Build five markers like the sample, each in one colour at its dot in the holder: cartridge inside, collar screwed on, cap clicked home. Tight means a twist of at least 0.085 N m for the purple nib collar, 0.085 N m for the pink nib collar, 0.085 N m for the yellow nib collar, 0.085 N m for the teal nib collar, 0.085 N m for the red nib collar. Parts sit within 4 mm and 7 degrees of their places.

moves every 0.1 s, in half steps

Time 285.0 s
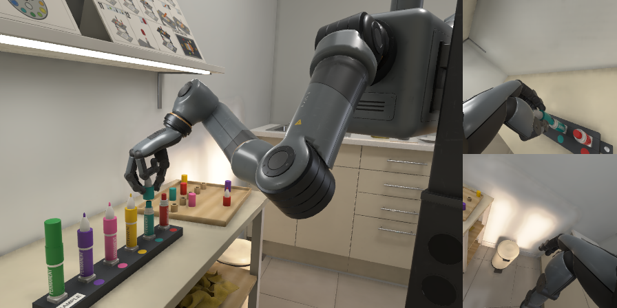C511 R613525575500600500430500572096t517487622i529606623m506607625r482607621e685437501 L456558428500600500589500546017t517470623i525437624m506437624r486457556e525537366

Le539550551
Le537544552
Le535540552
hold
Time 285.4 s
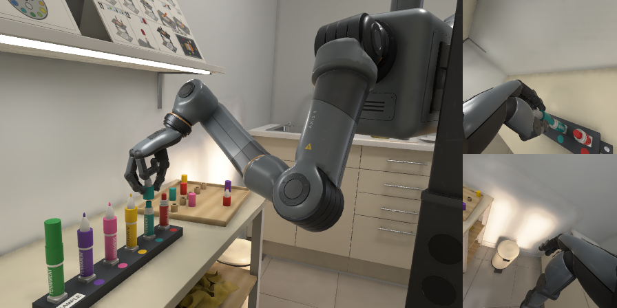C511 R613525575500600500430500572096t517487622i529606623m506607625r482607621e685437501 L456558428500600500589500546017t517470623i525437624m506437624r486457556e534547377

Le509508513
L500500500
hold
hold
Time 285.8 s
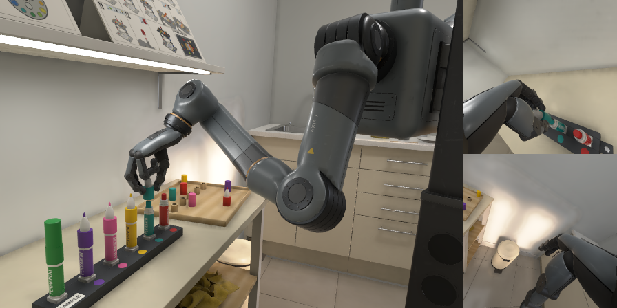C511 R613525575500600500430500572096t517487622i529606623m506607625r482607621e685437501 L456558428500600499589501546017t517470623i525437624m506437624r486457556e535548379

L502504504500500504500
L504510506498500506500
L504518502
L502522500
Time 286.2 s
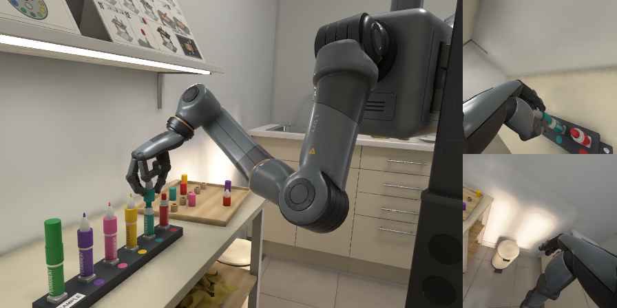C511 R613525575500600500430500572096t517487622i529606623m506607625r482607621e685437501 L457560428497600498589504546017t517470623i525437624m506437624r486457556e536548378

L502522500
L500518500500504502500
L500510500500524502500
L502504498500546500500
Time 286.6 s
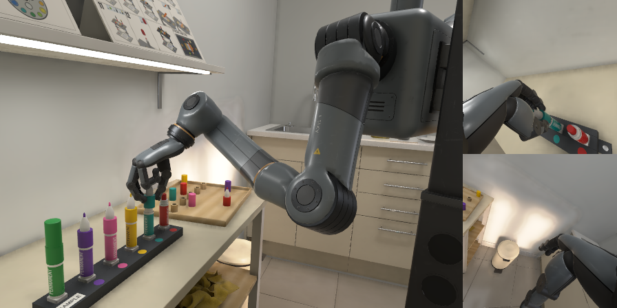C511 R613525575500600500430500572096t517487622i529606623m506607625r482607621e685437501 L457563429496600498592504539017t517470623i525437624m506437624r486457556e539547375

L502504498500562498500t501487496i499507498m500504498e520466431
L500502498500572500500t502485496i499508498m500505498
L500502498500566500500t502484495i499509497m500506498
L502502500502554500500
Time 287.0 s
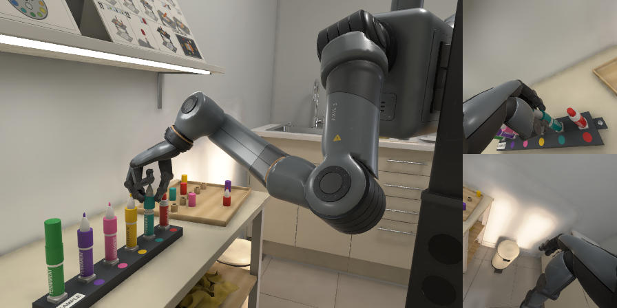C511 R613525575500600500430500572096t517487622i529606623m506607625r482607621e685437501 L457564428496600499600504492016t517470623i525437624m506437624r486457556e542539361

L500498500502532500500
hold
L500498500t501487497i499508498m500505498
Lt501490498i499507499m500504499
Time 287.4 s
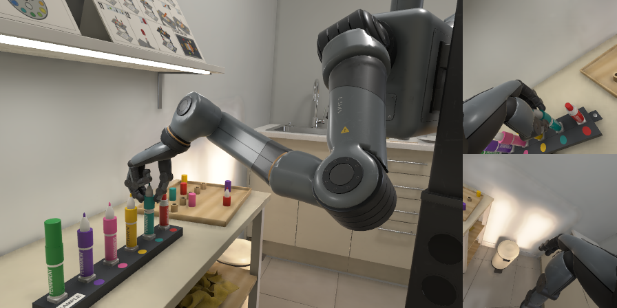C511 R613525575500600500430500572096t517487622i529606623m506607625r482607621e685437501 L457563428496600500598504479016t517470623i525437624m506437624r486457556e543536358

L500500500500506500500i499507498
L500502498500536500500
L500502498500568500500t500491498m500503499
L502500496500588500500t500490497i500506498
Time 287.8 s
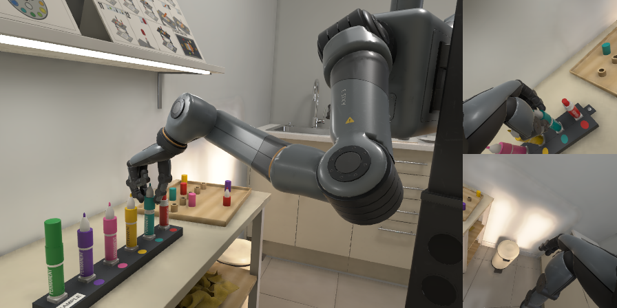C511 R613525575500600500430500572096t517487622i529606623m506607625r482607621e685437501 L457564428496600501589504454017t518470623i525437624m506437624r486457556e543531352

L500500494500600500500t500488497i500507498m500504498
L498500496502602500500t501487496
L498500498502600498500i499508498m500505498e431430484
L498500498500604498500t501486496
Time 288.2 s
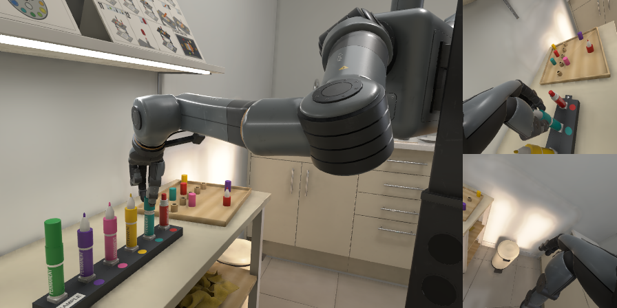C511 R613525575500600500430500572096t517487622i529606623m506607625r482607621e685437501 L457564427497600502533503406016t517470623i525437625m506437624r486457556e531512343

L496500500502608500500i499509497m500506498
L496498500502610498500
L496498500500610498500
L496498500500600498500
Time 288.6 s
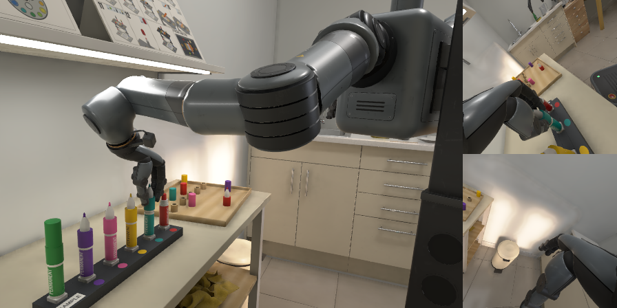C511 R613525575500600500430500572096t517487622i529606623m506607625r482607621e685437501 L457564427499600503464503407016t517470623i525437624m506437624r486457556e512509352

L498498500500586498500
L500498500500558500500
L500498500500524500500
Lt501490497i500507498m500504498
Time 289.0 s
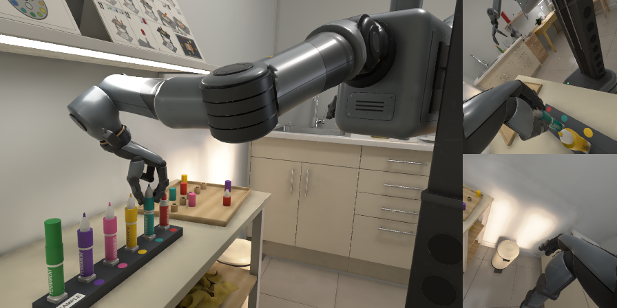C511 R613525575500600500430500572096t517487622i529606623m506607625r482607621e685437501 L456564427501600503421503439016t517470623i525437624m506437624r486457556e503508360

Lt501492498i500506499m500503499
L500498500
Lt500494499i500504499m500502499
L502500502498500502500t500498499i500502499m500501499
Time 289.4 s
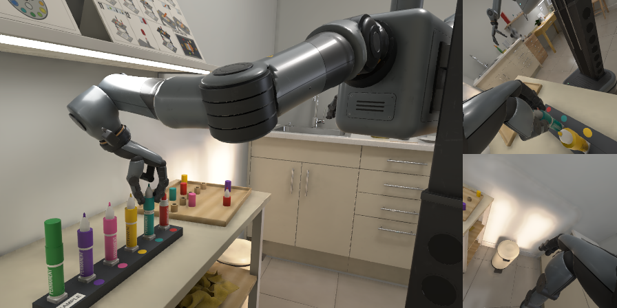C511 R613525575500600500430500572096t517487622i529606623m506607625r482607621e685437501 L456564427501600503421503439017t517471623i525437625m506437624r486457556e503508360

L502500504496492504500t500501500i500500499m500499500
L502498502496464504500t500501500i500499500
L502498500498436502500t500501500i500498500m500498500
L502500500500412500500t500502500i500497500m500497500
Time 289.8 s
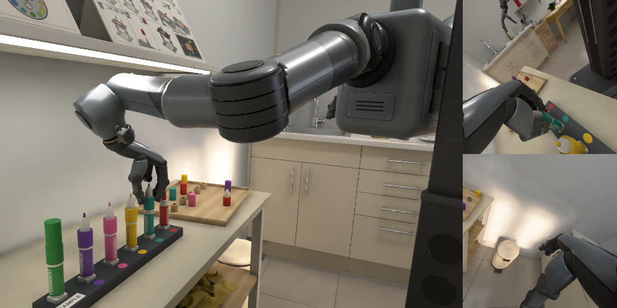C511 R613525575500600500430500572096t517487622i529606623m506607625r482607621e685437501 L457564428499600500434499425020t517472623i525436625m506435624r486457556e508508355

L500500500500398500500t500503500i500496500m500496500
L500500500500396500500m500497500r500501502
L500500500500394502500i500498500r500501505
L500500500500396502500i500499500m500499500r500503506e572510469
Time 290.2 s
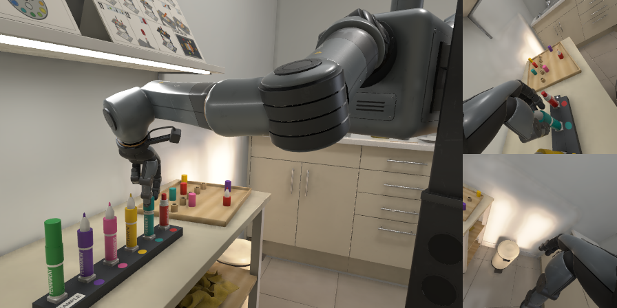C511 R613525575500600500430500572096t517487622i529606623m506607625r482607621e685437501 L457564428500600499513499401027t517475623i525432625m506431624r487458558e523508345

L500500502502398502500i500499500r500502507
L500500502502398502500e560558506
L500498502500396502500r500500503
L500498504500394502500r500500502
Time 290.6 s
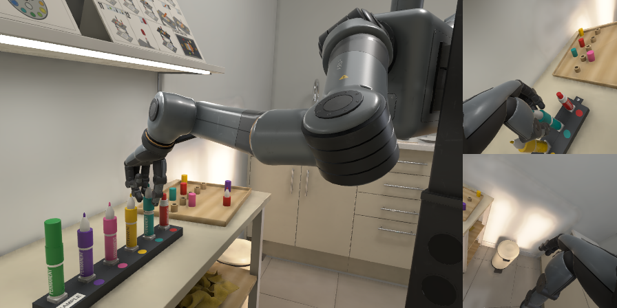C511 R613525575500600500430500572096t517487622i529606623m506607625r482607621e685437501 L457564428500600500572500430028t517475623i526431625m506431624r487460565e536519345

L498500504500392502500
L498500502498394502500
L500500502498398500500
L500500502498408500500
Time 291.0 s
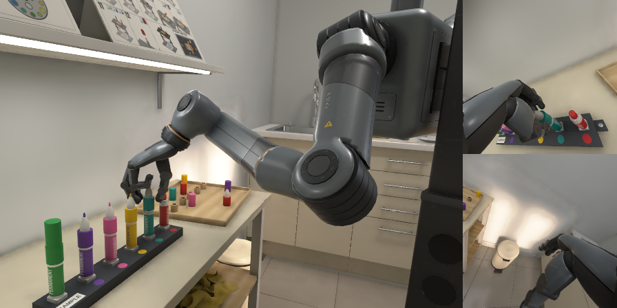C511 R613525575500600500430500572096t517487622i529606623m506607625r482607621e685437501 L457564428500600501599500513028t517476623i526431625m506431624r487460566e536536360

L500500502498428500500
L500500502496458500500
hold
hold
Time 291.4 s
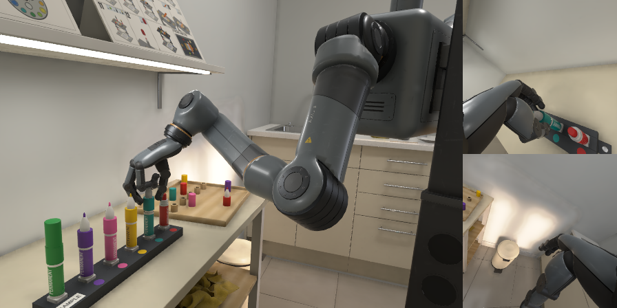C511 R613525575500600500430500572096t517487622i529606623m506607625r482607621e685437501 L456563428499600500589501546028t517476623i526431625m506431624r487460567e532543371

L500500498
L500500498500500500500t500497500i500503500m500502500
R498500500 L500502500t500495500i500505500m500504500
L500504500m500504500
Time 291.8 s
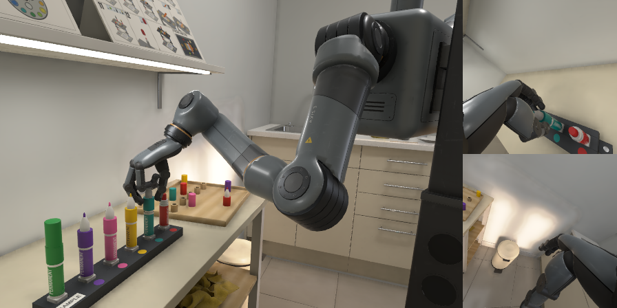C511 R613525575500600500430500572096t517487622i529606623m506607625r482607621e685437501 L456564428499600500589501547024t517473623i525433625m506432624r487460567e532543371

Lt500496500i500504500m500504500
Li500501500m500501500
Lt501492498i500504499m500502499r500500498
L500500500500506500500t501488496i500506498m500504498r500500497
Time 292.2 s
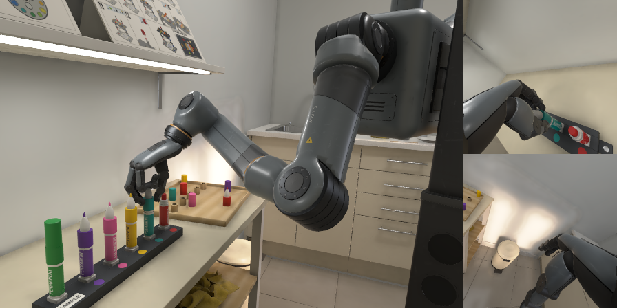C511 R613525575500600500430500572096t517487622i529606623m506607625r482607621e684437501 L456564428499600500589501547019t517471624i525435625m506435624r487460566e532543370

L500500500500532500500m500505498
L500500500500562500500t501488497i499508498m500507498r500500497e520460435
L502500498500586500500t501487497r500500497
L504500498502600498500t501485496i499509498m500508498r500500497
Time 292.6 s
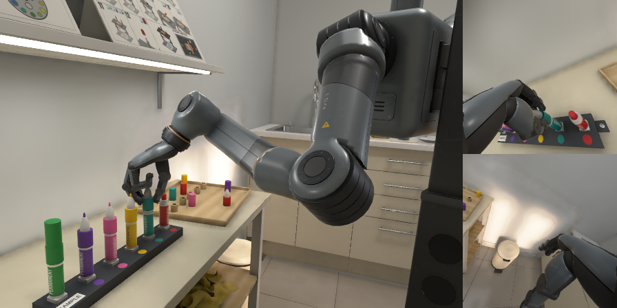C511 R613525575500600500430500572096t517487622i529606623m506607625r482607621e684436501 L457564428500600499600500497017t517470623i525437624m506436624r487460562e536535359

L502500500502606498500t502483494m500508497r500500497
R500500500 L500502500502608500500t502484495e496410430
L500502500502604500500t501485495m500507497r500499497
L502502498502602500500
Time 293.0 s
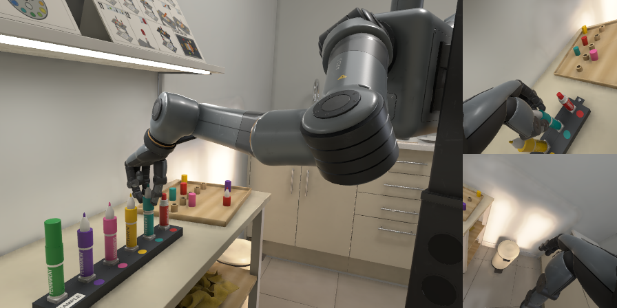C511 R613525575500600500430500572096t517487622i529606623m506607625r482607621e685436501 L457564428499600499568500426016t517469623i525437625m506436624r487459558e534516344

L500502498502600498500e445420482
L498502498502600498500i499507498m500506498r500499499
L498502500502604498500
L500500500500606498500
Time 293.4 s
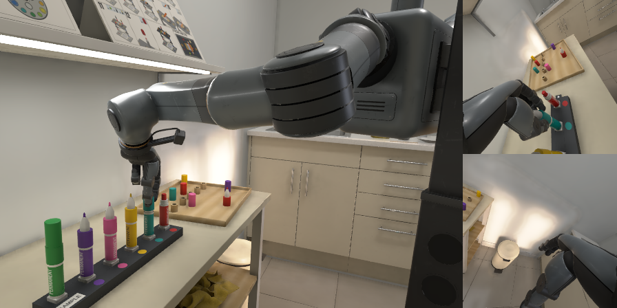C511 R613525575500600500430500572096t517487622i529606623m506607625r482607621e685436501 L457565428499600499508499400016t517469623i525437625m506436624r487458557e521504344

L500500500500608498500
L498500500502608498500
L498500500502596498500
L500500500500578498500
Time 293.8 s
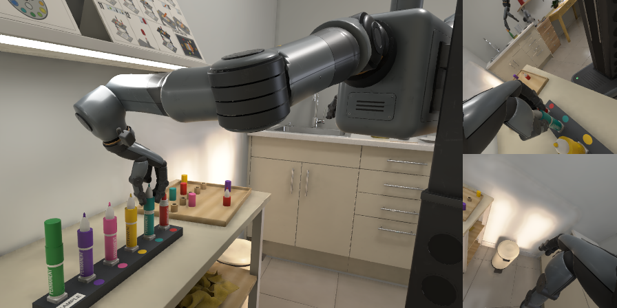C511 R613525575500600500430500572096t517487622i529606623m506607625r482607621e685436501 L457565428499600501431500428016t517469623i525437625m506436624r487458557e506505355

L500500498498548500500
L500500498498518500500
hold
L500500500
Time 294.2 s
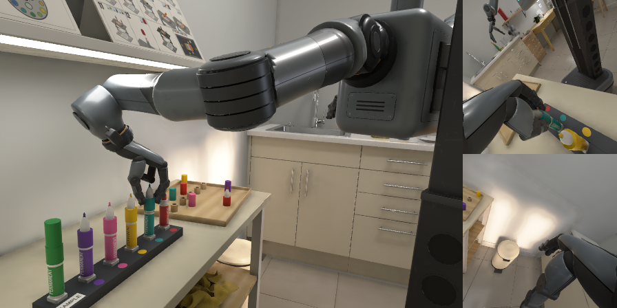C511 R613525575500600500430500572096t517487622i529606623m506607625r482607621e685436501 L457565427499600500421500439016t517469623i525437625m506436624r487458557e502505359

L500500502500500500500t501488497m500506498r500499500
Lt500495499i500503499m500502499
L500498500500498500500t500501500i500499500m500499500r500501500
L500498500500474500500r500501500
L500498500500444500500t500501500i500498500m500498500
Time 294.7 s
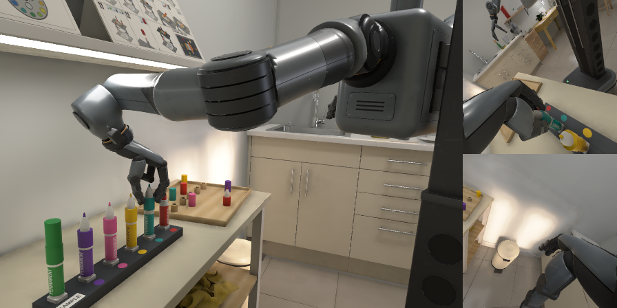C511 R613525575500600500430500572096t517487622i529606623m506607625r482607621e685436501 L456564428499600500426500432020t517471623i525435625m506435624r487458557e503505358

L502500500500418500500t500502500i500498500m500498500
L502500500500402502500t500503500i500496500m500496500
L502500498500396502500m500498500
L502500500500396500500i500497500r500500502
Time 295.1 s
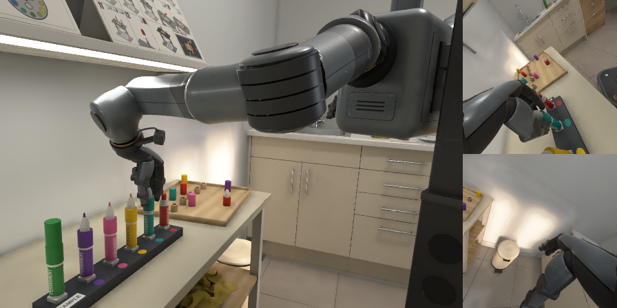C511 R613525574500600500430500572096t517487622i529606623m506607625r482607621e685436501 L457564428499600499477499403025t516474623i525432625m506432624r487458557e517503347

L500500502500398500500t500501500m500499500r500501505
L500500502500406502500t500501500r500502506
L502500502500408502500r500501506e555540489
L502500504502404502500t500501500r500500505
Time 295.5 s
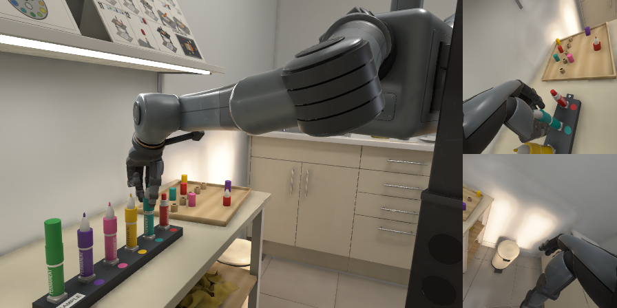C511 R613525575500600500430500572096t517487622i529606623m506607625r482607621e684437501 L457564428500600499557499418028t516475623i526430625m506430624r487460563e529505341

L500498504502398504500
L498498502500394502500
L498500502498394502500r500500501
L498500504498394502500
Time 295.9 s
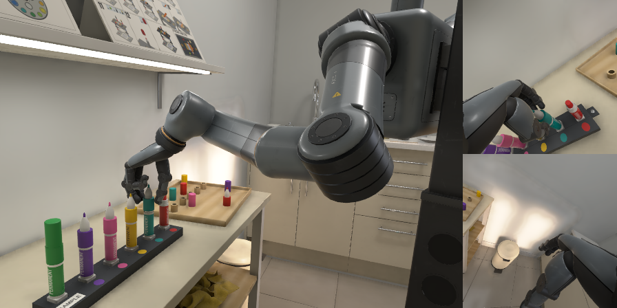C511 R613525574500600500430500572096t517487622i529606623m506607625r482607621e684437501 L457564428500600500598500482029t516475623i526430625m506430624r487460566e535525350

L498500502498400500500
L500500502498416500500
L502500502498438500500
L502500502498470500500
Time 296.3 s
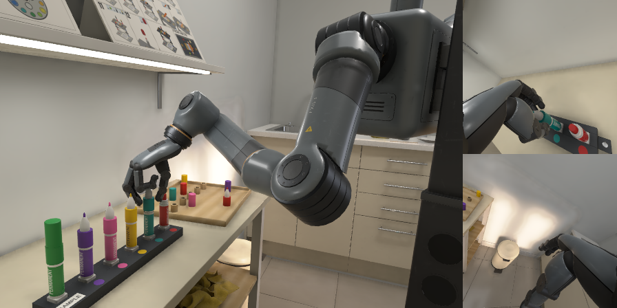C511 R613525575500600500430500572096t517487622i529606623m506607625r482607621e685437501 L456564428499600501590500544029t516475623i526430625m506430624r487460567e530538365

hold
hold
hold
L500500500498500498500t500498500i500503500m500502500
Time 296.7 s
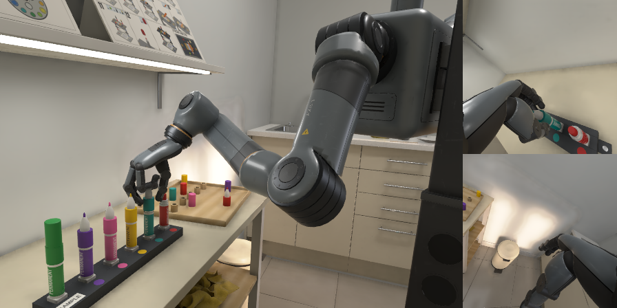C511 R613525574500600500430500572096t517487622i529606623m506607625r482607621e685437501 L457564428499600500589501546029t516475623i526430625m506430624r487460567e529539367

Lt500496500i499506500m500505500
L500502500498500500500
Lt500496500i500505500m500505500
Lt500497500
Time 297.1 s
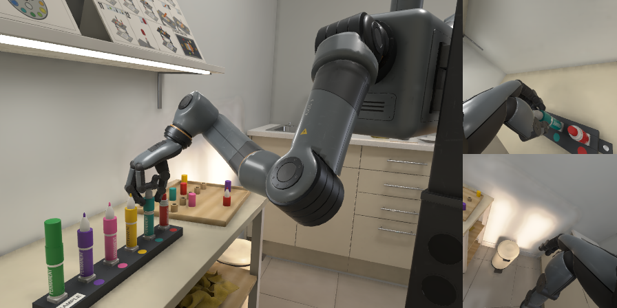C511 R613525575500600500430500572096t517487622i529606623m506607625r482607621e685437501 L457564428500600499589501546020t516472623i525436625m506435625r487460567e529539367

L500498500500506500500t501499499m500501499
L500500500500532500500t501492498i500505498m500503498r500500498e508476462
L500500498500562500500t502485495i499508497m500506497r500500497
L502500498502586498500t502483495i499509497m500507498
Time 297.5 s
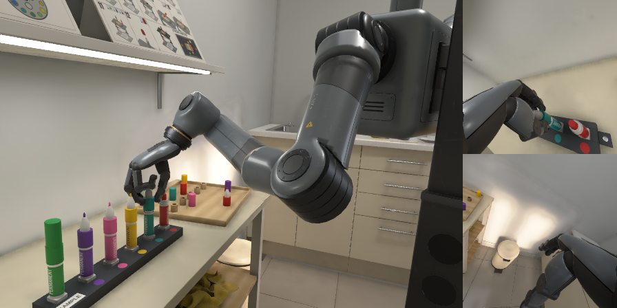C511 R613525575500600500430500572096t517487622i529606623m506607625r482607621e685437501 L456564428500600499595501531018t517471623i525437625m506437624r487460566e530534360

L502500498502602498500i499509497r500500497
L502500500502608500500r500500497e521414425
L502500500502608500500r500500497
L502500500502602500500t501484495r500500497
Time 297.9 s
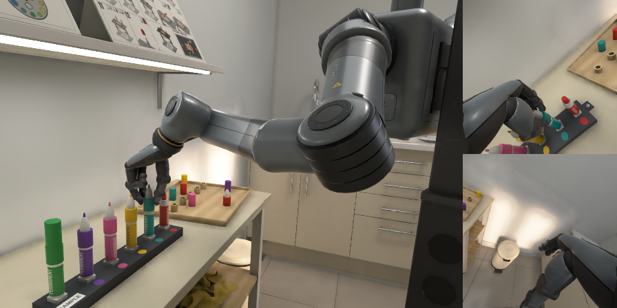C511 R613525574500600500430500572096t517487622i529606623m506607625r482607621e685437501 L457565428500600498590499457016t517470623i525437624m506438624r487460562e534516344

L500500498502598498500
L500500498502594498500r500499497
L498500498502592498500e443438506
L498500498502596498500
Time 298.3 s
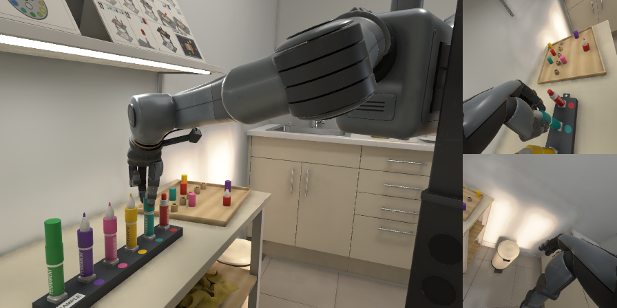C511 R613525575500600500430500572096t517487622i529606623m506607625r482607621e685437501 L457565428499600498530499405016t517470623i525437624m506438624r487459558e523498342

L500500500502602498500r500499499
L500500500502606498500
L498500500502606498500
L498500500500600498500
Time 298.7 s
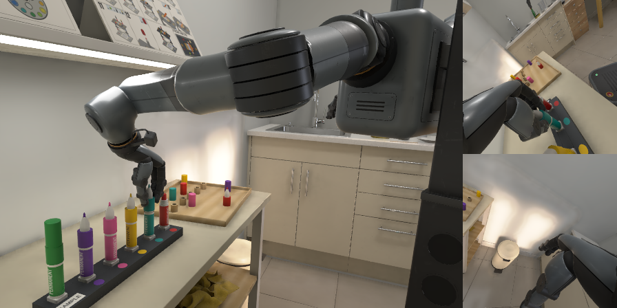C511 R613525574500600500430500572096t517487622i529606623m506607625r482607621e685436501 L457565428498600500464499407016t517470623i525437624m506437624r487458557e509500351

L500498500500584498500
L500498500500558498500
L500500500500528500500
hold
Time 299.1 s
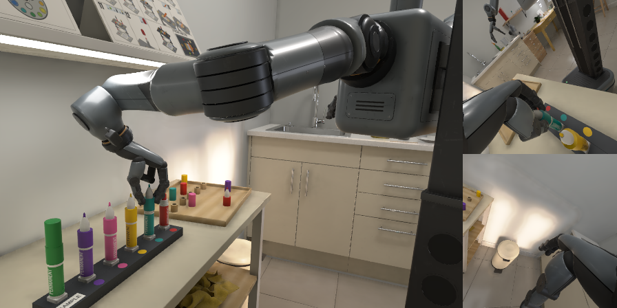C511 R613525575500600500430500572096t517487622i529606623m506607625r482607621e685436501 L457565428499600501421500439016t517470623i525437624m506437624r487458557e501502359

L502498498498500500500
hold
hold
Lt500490497i500506498m500504498
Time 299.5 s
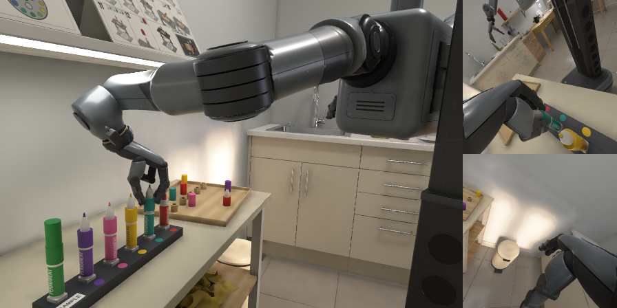C511 R613525575500600500430500572096t517487622i529606623m506607625r482607621e685436501 L457565427499600500421499439016t517470623i525437624m506437624r487458557e501502359

L500496500500494500500t500498500i500501500m500501500
L500496500500468500500t500501500i500499500m500499500
L500498500500438500500t500501500i500499500m500499500
L502500500500414500500t500501500i500498500m500498500
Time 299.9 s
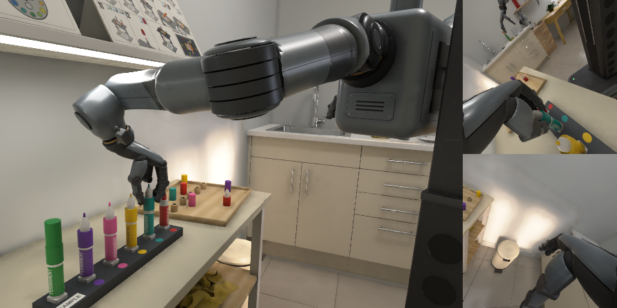C511 R613525575500600500430500572096t517487622i529606623m506607625r482607621e685437501 L457564428499600500438499422020t516472623i525436625m506436624r487458557e505501355

L502500500500400500500t501502500i500497500m500498500
L500500500500396502500t501503500i500497500m500497500e568472444
L500500500500398502500t500502500i500497500m500497500r500500501
L500500500500408502500t500501500i500497500m500497500r500501505
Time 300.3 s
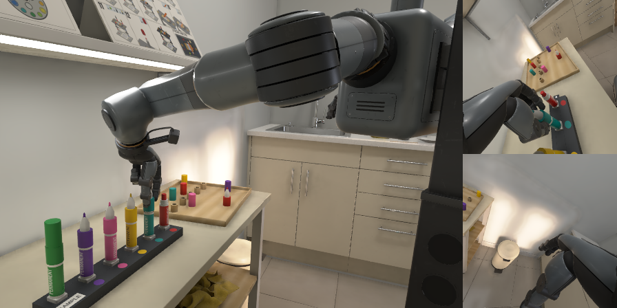C511 R613525574500600500430500572096t517487622i529606623m506607625r482607621e684437501 L457564427500600499509499400026t517475623i525433625m506432624r487458557e518495343

L502500502500414502500t500501500r500502506e546496475
L502500504502416502500r500502506
L500500504502414502500r500501505e550576497
L500500502500410502500
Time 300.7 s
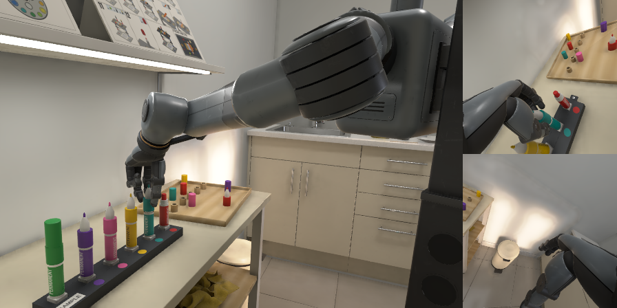C511 R613525575500600500430500572096t517487622i529606623m506607625r482607621e685437501 L457564428500600499567499426028t517476623i526431625m506431624r487460565e528501340

L500500502500402502500
L498498502500396502500
L498498502498394502500
L498500502498396502500
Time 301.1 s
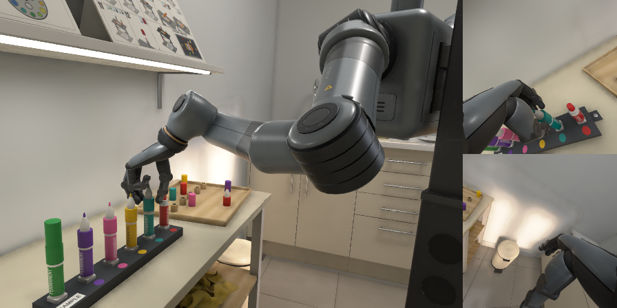C511 R613525575500600500430500572096t517487622i529606623m506607625r482607621e684437501 L457564428500600500600500493028t517476623i526430625m506431624r487460566e531522349

L498500502498408502500
L500500502496426500500e466550568
R500500500 L502500502496458500500
L502500502498486500500
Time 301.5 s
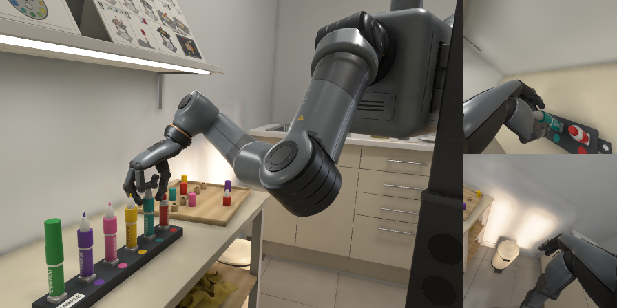C511 R613525575500600500430500572096t517487622i529606623m506607625r482607621e685436501 L456564428499600500589501546028t517476623i526430625m506431624r487460566e525533362

hold
hold
hold
L500502500t500499500i500503500m500502500
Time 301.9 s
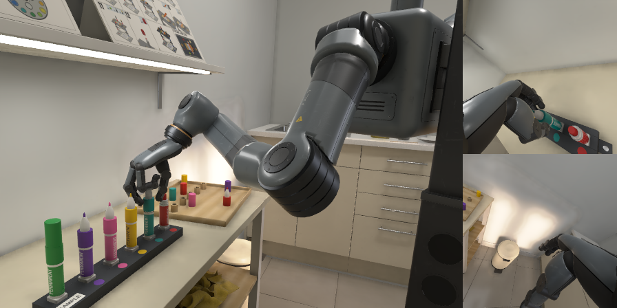C511 R613525575500600500430500572096t517487622i529606623m506607625r482607621e684436501 L457564428499600500589501546028t517476623i526431625m506431624r487460566e525534363

L500504500t500496500i500505500m500505500
L500502500
Li500505500m500505500
Lt500497500
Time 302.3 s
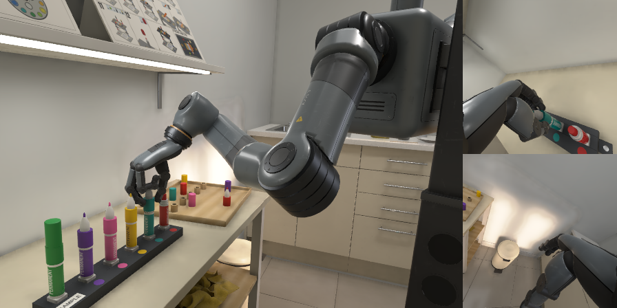C511 R613525575500600500430500572096t517487622i529606623m506607625r482607621e684436501 L457564428500600500589501546020t517473623i525436625m506436625r487460566e525534363

L500500502500506500500t500498500i500501500m500501500
L500500502500532500500t501491497i500504498m500503498r500499498
L500500500500562500500t502484495i499507497m500506497r500500497
L502500496500586500500t502484495i499508497m500507497r500500497
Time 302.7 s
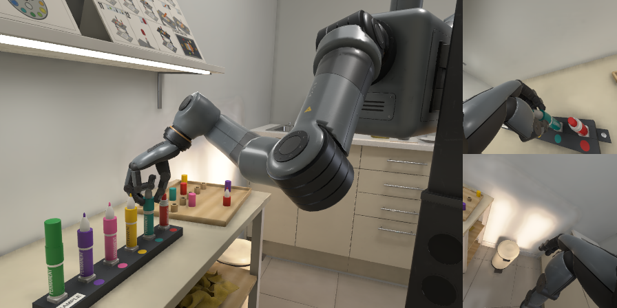C511 R613525575500600500430500572096t517487622i529606623m506607625r482607621e684436501 L456565428500600499597500524017t517470623i525436624m506437624r487459564e527529357

L502500496500600500500t501485496i499509498r500500497e531418422
L502500498502606498500m500507498r500500497
L502500500502608498500r500500497
L500500500502600500500r500500497
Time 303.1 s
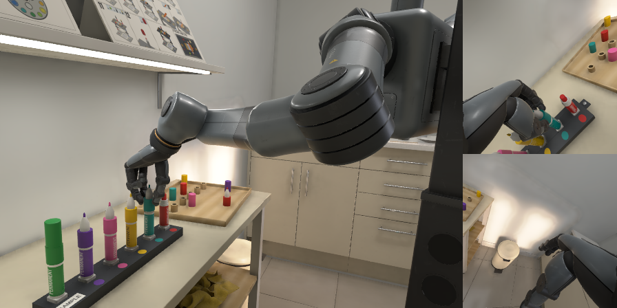C511 R613525575500600500430500572096t517487622i529606623m506607625r482607621e685437501 L457565428500600499581499441016t518470623i525437625m506437624r487460560e531510342

L500500498502592500500
L500500498502586498500m500507497r500499498
L500502498502580498500
L498502500500580500500e453472521
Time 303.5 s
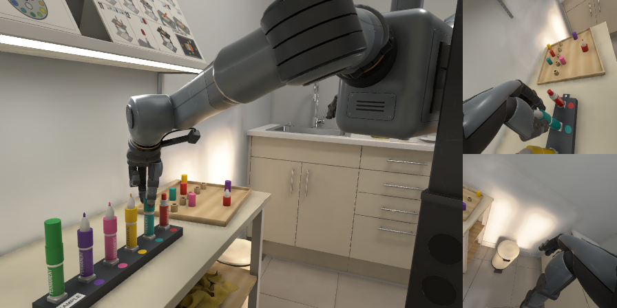C511 R613525575500600500430500572096t517487622i529606623m506607625r482607621e685437501 L457565428499600499530499405016t518470623i525437625m506438624r487459558e521490341

L500500500500588500500r500499499e462530526
L500500500500596498500
L500500500502602496500
L500500500500606496500
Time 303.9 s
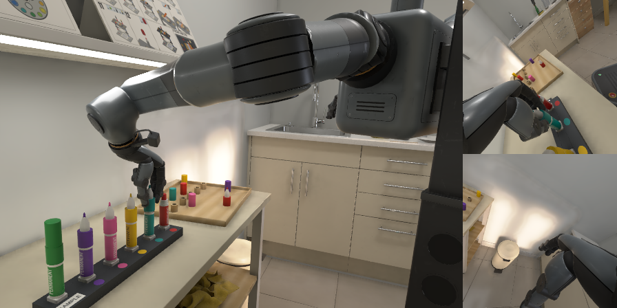C511 R613525574500600500430500572096t517487622i529606623m506607625r482607621e685437501 L457565428499600500459500409016t518470623i525437625m506438624r487458557e510496349

L500500500500596498500
L500500498500580500500
L500500498500548498500
L500500500498518498500
